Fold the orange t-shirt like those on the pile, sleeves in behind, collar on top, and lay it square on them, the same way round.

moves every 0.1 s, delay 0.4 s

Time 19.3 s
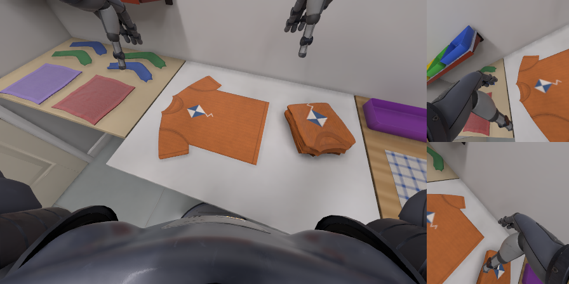C559 R548541345500600500504500600096t515488623i521606624m504606625r487607622l472604602e615525289 L446549347500600500496500400096t515512623i521394624m504394625r487393622l472396602e379535291

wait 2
R500501500e501498500 L500501500e499498499
Re503495499 Le498495498
Re504493499 Le497492497
Re504491499 Le496491497
Re504490499 Le496490497
Re504490499 Le496489497
Re504491499 Le497489497
R500500500e503492499 Le497491497
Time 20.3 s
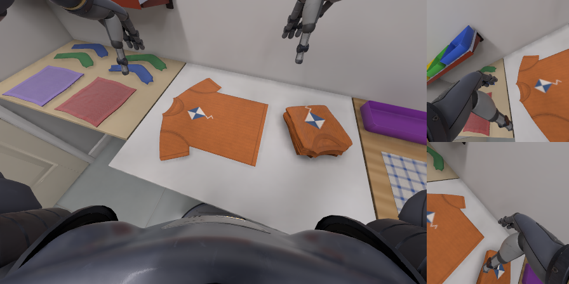C559 R548546345500600500504500600096t515488623i521606624m504606625r487607622l472604602e615527288 L446554347500600500496500400096t515512623i521394624m504394625r487393622l472396602e378538291

Re502493499 L500499500e498493498
R500499500 Le499495499
hold
hold
hold
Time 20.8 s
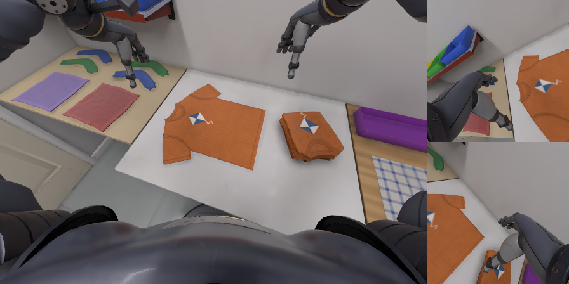C559 R548555345500600500504500600096t515488623i521606624m504606625r487607622l472604602e617531288 L446563347500600500496500400096t515512623i521394624m504394625r487393622l472396602e376541289

hold
R500502498t500508501i500492501m500492500r500492500l500494503 L500501499t500492501i500508501m500508500r500509500l500506503
R499505497t500512501i500488501m500488500r500488500l500491505 L500504499500501500500t500489501i500512501m500512500r500512500l500509505
R498510496500501500500t500511501i500487501m500488500r500488500 L501509500t500488501i500513501m500512500r500512500
R498514494500502500500t500512500i500489500m500488500r500488500l501494503 L501513500500502500500t500488500i500511500m500512500r500512500l501506503
R498519492500503500500i500495500m500493500r500494500l501493503 L501517500500503500500t500494500i500501500m500502500r500506500l501505502
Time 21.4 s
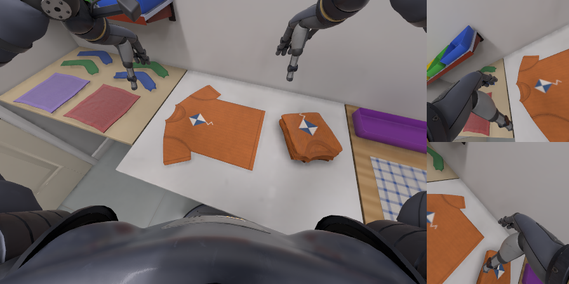C559 R548556345500600500504500600096t515488623i521605624m504606625r487607622l472604602e618531288 L446564347500600500496500400096t515512623i521395624m504394625r487393622l472396602e376541289

R497523489500503500500t500511500i500496500m500498500r500494500 L501520500500503500500t500489500i500505500m500503500r500506500l501507502
R496527487500504500500t500503500i500498500m500497500l500498501 L502524500500503500500t500497500i500502500m500503500l500502501
R495531486500504500500t500508500i500496500r500496500l500496501 L502527500500504500500t500496500i500504500m500505500r500504500l500505501
R495534486500504500500t501521498i500488500m500492500 L502530500500505500500i500504500m500505500
R495537484500505500500t500502500i500499500m500499500l500497500e500512503 L502532500500505500500t500492500m500502500
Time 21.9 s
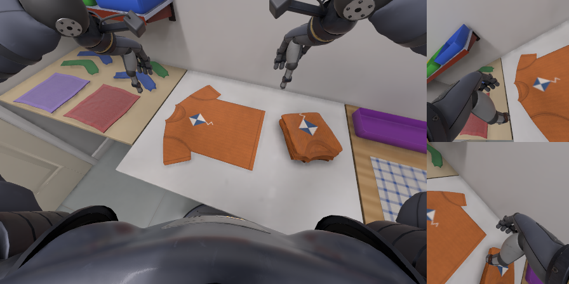C559 R547564342500600500508500600068t515506624i521588626m504589625r488589622l473592608e618533287 L447571347500600500492500400071t515495624i521410626m504409625r488411622l473407608e375544288

R494539483500505500500t500494500i500501500m500498500e499510504 L503534500500505500500t501478497i500510499m500505499
R494539483500505500500e495514507 L503535500501505500500t500501500i500501500m500501500
R494540483500505500500e495518508 L503536500501505500500i500498500m500501500
R494540482500505500500 L502536500500505500500
R494539483500505500500 L502535500500505500500i500498500
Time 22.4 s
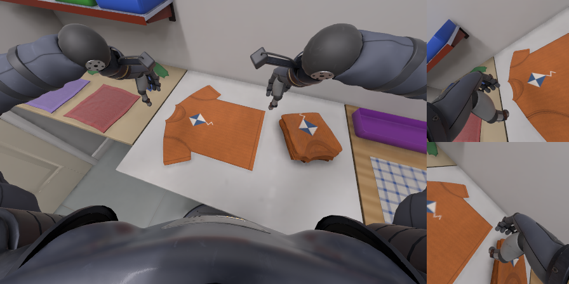C559 R544582334500600500516500599049t515519624i521581626m504584625r488585622l473586609e619540288 L448587347500600499484499401057t515487624i521416626m504414625r488415622l473414609e373550285

R495537484500505500500 L502532500500505499500
R495535484500504500500 L503531500500504499500e499507498
R496533485500504500500 L502529500500504500500
R496529487499504500500 L502525500500504500500
R496525489499503500500e491514506 L502522500500503500500
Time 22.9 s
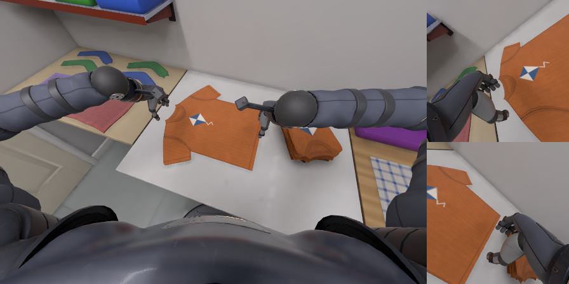C559 R541603325500600501525499597060t515510624i521584626m504584625r488585622l473587609e616549293 L449606347500600500475500403059t515490624i521416625m504416625r488415622l473414609e372557283

R496521491500502500500 L501518500501502500500
R498517493500502500500 L501515499500502500500
R499511495500502500500 L501510499
R499506497 L501505500500501500500
R500503499
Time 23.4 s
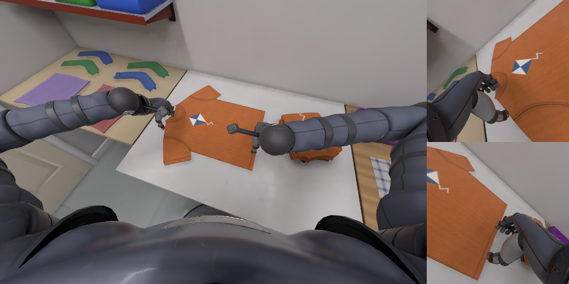C559 R539620318500600500532500595060t515510624i521584626m504584625r488585622l473587609e611561297 L450621347500600500468500405059t515490624i521416625m504416625r488415622l473414609e373562283

R500501499 L500501500
hold
hold
R500501500 L500501500
R500502500 L500502500
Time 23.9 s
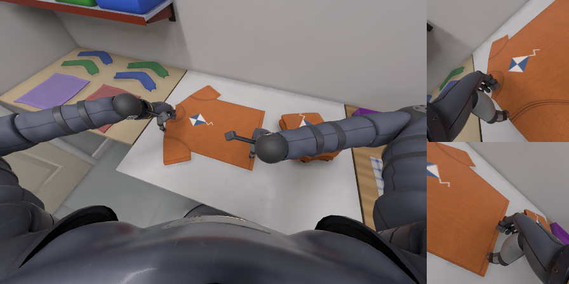C559 R538624316500600500533500594060t515510624i521584626m504584625r488585622l473587609e610564297 L451624347500600500466500406059t515490624i521416625m504416625r488415622l473414609e373563283

R500505500 L500504500
R500507500 L500507500
R500509500 L500509500
R500510500 L501510500
R500510500 L500510500
R500510500 L500510500
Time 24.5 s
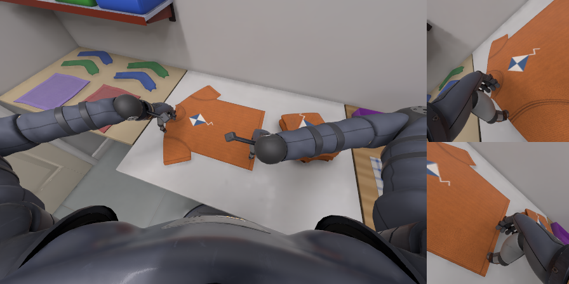C559 R538625316500600500533500594060t515510624i521584626m504584625r488585622l473587609e610565297 L451625347500600500467500406059t515490624i521416625m504416625r488415622l473414609e373564283

R500509500 L500509500
R500508500 L500508499
R500506500e498501501 L500506499
R500503500e500499501 L500503500
R500501500e499499501
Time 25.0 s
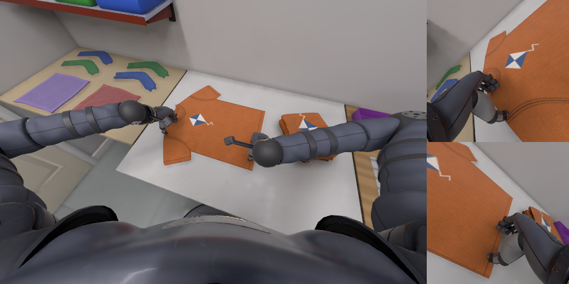C559 R538631316500600500533500594060t515510624i521584626m504584625r488585622l473587609e609569296 L451631348500600500467500406059t515490624i521416625m504416625r488415622l473414609e374566284

L500501500
Rm500501500
hold
hold
hold
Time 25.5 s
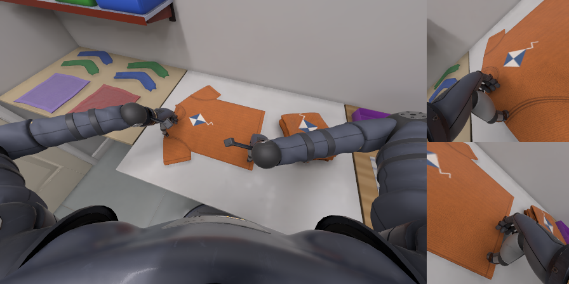C559 R538633316500600500533500594060t515509624i521584626m504584625r488585622l473587609e609568297 L451632347500600500466500406059t515490624i521416625m504416625r488415622l473414609e374567284

hold
Ri500500499
Lm500499501
Rt500501500i500499499m500500501r500499500l500499500 Lt500499500m500500501r500501500
Rt500506500i500497500m500499500r500493500l500494500 Lt500494500i500502500m500501500r500506500l500505500
Rt501516499i500492501m500496500 Lt501485499i500507500m500504500
Rt501525497i500487500m500493499l500495500 Lt501476497i500513499m500507499r500505500l500505500
Rm500492499r500496500l500496500 Lt501479496i500513499m500508499r500504500l500504500
Rt501515497i500489498m500491499r500493500l500493500 Lt501484496i500512498m500509499r500507500l500507500
Rt500504499i500493499m500493500r500491500l500492500 Lt500495499i500507499m500507500r500509500l500508500
Rt500498500i500497499r500494500 Lt499501501i500503500m500504500r500506500
Rt499491502i500503501m500500501r500499500l500500501 Lt499510503i500497501m500500501r500501500l499500500
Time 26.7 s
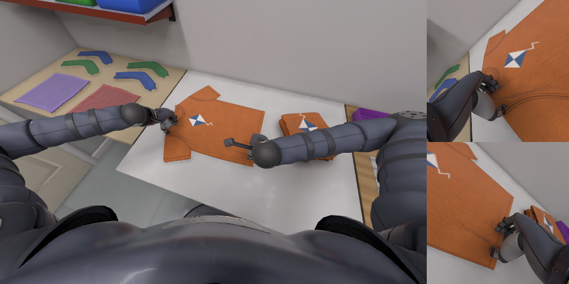C559 R538632316500600500533500594035t516527623i521575625m504579625r488579622l473580609e609568297 L451632347500600500467500406036t516473623i521424625m504421625r488421622l473419609e374567284

Rt499485503i500507501m500503501r500505500l500504500 Lt499515503i500494501m500497501r500496500l500496500
Rt499486503i500507502m500504501l500505500 Lt499515503i500493501m500496501r500495500l500495500
Ri500505501r500504500 Li500494501
Rt500494501i500504501m500503501 Lt500505500i500495500m500497500
Rt500495500i500503500 Li500496500
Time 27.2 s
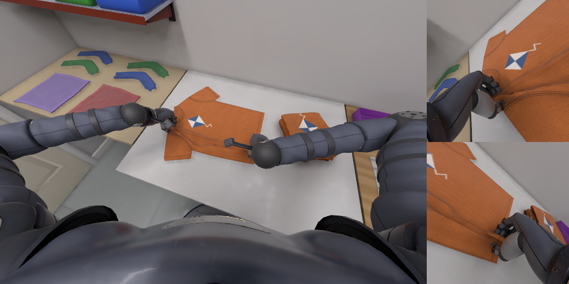C559 R538633316500600500533500594025t516531622i521569624m504572625r488571622l472574610e609568297 L451633347500600500467500406025t516469623i521431625m504428625r488428622l472426609e374567284

Lt500502499m500498500
Lt500502500
Rt500499500i500500499m499500500r500499500 Lt500500501r500501500
Rt500507499i500497499m500498499r500494500l500495500 Lt500499500i500500501r500504500l500504500
Rt501519497i500491499m500495499 Lt501484497i500508499m500504499
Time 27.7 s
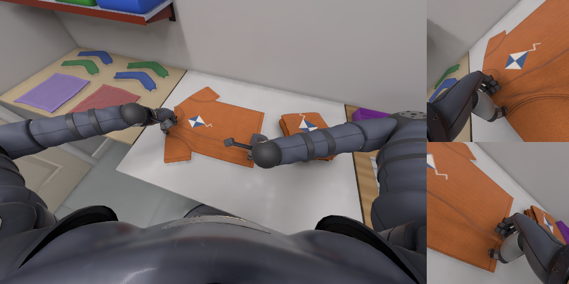C559 R538632316500600500533500594043t515518625i521576626m504575626r488576622l472577609e609568297 L451632347500600500466500406042t515481624i521423625m504424625r488424622l473422609e374567284

Rt502530492i500485498m500492498 Lt503470491i500516497m500508498r500504500l500504500
Rt503529491i499484497m500491498r500497500l500497500 Lt503465488i500519495m500511497r500503500l500503500
Rt503523491i499485496m500490498r500495500l500495500 Lt503473489i499517495m500511498r500504500l500504500
Rt501508498i500492498r500494500l500493500 Lt501488496i499510498m500508499r500506500l500506500
Rt500503500m500495500r500494500l500493500 Lt501494499m500506500r500506500l500507500
Rt500500501i500494499r500495500l500494500 Lt500496500r500506500l500506500
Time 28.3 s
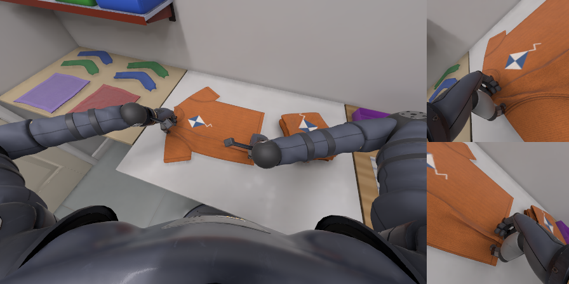C559 R538633316500600500533500594022t516533622i521568624m504571624r488570622l472573609e609568297 L451633347500600500467500406025t516469622i521430624m504427624r488428622l472426609e374567284

Rt500504499i500492498m500496500r500496500 Lt501493498i500510497m500505499r500505500l500505500
Rt500504499r500497500l500497500 Lt500495499i500510498m500505500r500505500l500504500
Rt501515493i499487496m500493498r500497500l500498500 Lt501488494i500514495m500507498l500503500
Ri499486496l500498500 Lt502486494i500515495m500508498r500503500l500503500
Rt502519490i499484494m501492497r500498500l500498500 Lt502482491i500518493m500509497r500502500
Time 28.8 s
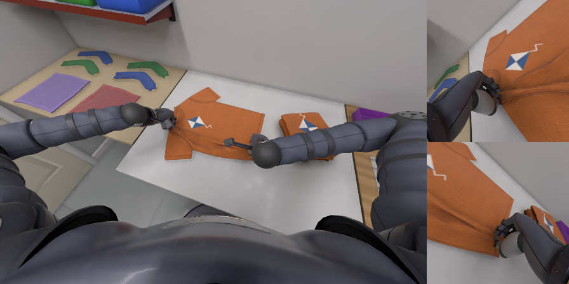C559 R538633316500600500533500594001t517546619i521561623m504562623r488563622l472564609e609568297 L451633347500600500467500406000t517452617i520438624m504437623r488436622l472434610e374567284

Rt503521489i499482493m501492497r500498500l500497500 Lt502481490r500502500l500502500
Rt503522488r500497500 Lt502481489i499520492m501510496r500502500l500502500
Ri500481492m500492497 Lt502480489r500502500l500502500
Rt503522488m500491497r500498500l501498500 Lm501510496
Ri500480492r500498500 Li499521492l500501500
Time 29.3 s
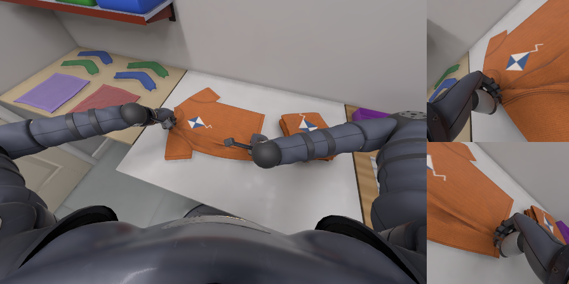C559 R538632316500600500533500594000t517546619i521560624m504558623r488558622l472560609e609568297 L451632347500600500466500406000t518451619i521438625m504439624r488442622l472440609e374567284

Rt502523488i498480492 Lm500510496r500501500l500501500
Rt502523487i497479492m501491496l500498500 Li499522492
Rr500499500 Lt502479488r500501500
Rt503524486i498478491m501490496r500498500l500498500 L500501500m501511495r500501500l500501500
Lt501478488i497522491r500502500
Ri502477491
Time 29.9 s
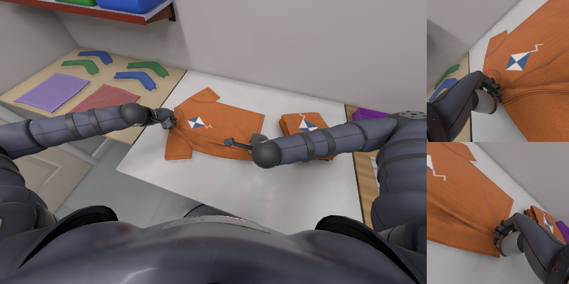C559 R538632316500600500533500594000t517547620i522560625m504557624r488555622l473557609e609568297 L451632347500600500466500406000t518451619i522438625m504440625r488444622l472442609e374567284

Ll501501500
Rl500499500
Rt503525486m500489496r500499500
Li495523491
R500500500i501477490 L500500500
R500498500t503526485i501476490m501490495r500499500l500499500 L500497500
R501493500t503526485 L500492501t502477487i499524490m500511495l500501500
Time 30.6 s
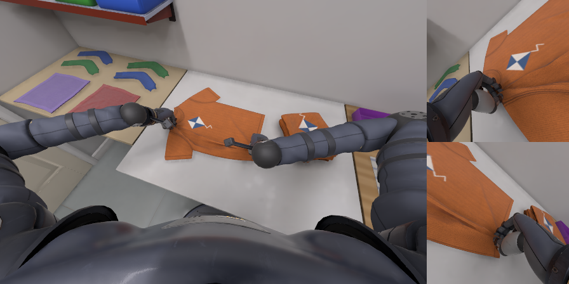C559 R538632316500600500533500594000t517547620i519560626m504557625r488552622l473554609e609568297 L451632348500600500467500406000t519451619i525438626m504440625r488446622l473444609e374567284

R501487501m501490495r500499500l500499500 L500487502r500501500
R501481502l500499500 L500481501
R501477501t502526485r500499500 L500476501t499476486i490521491m501513494
R501473502i498475489 L501472502t499475486l500501500
R501470502m502490495e502481502 L501470503t504483490m501506498r500501500e499486502
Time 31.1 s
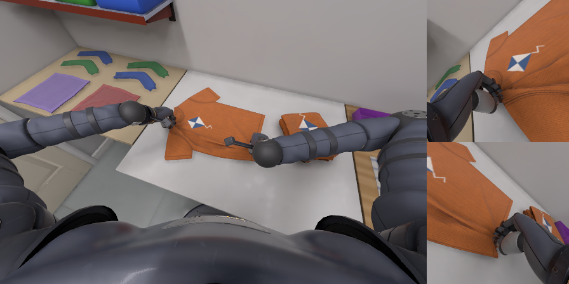C559 R538630316500600500533500594000t518548621i521560626m503555625r488551622l472553609e609568296 L451630347500600500466500406000t520452620i527439626m503441625r488446622l473444609e374566283

R501468502t502527484l500499500e502478502 L501468503i495519492e498484502
R501467503r500499500 L501467503m502507497r500502500l500501500
R502466502 L501467502i497522491
R502467502 L501467502t507484490m502508496l500501500
R501470502e501477500 L500470502i498524489e499494501
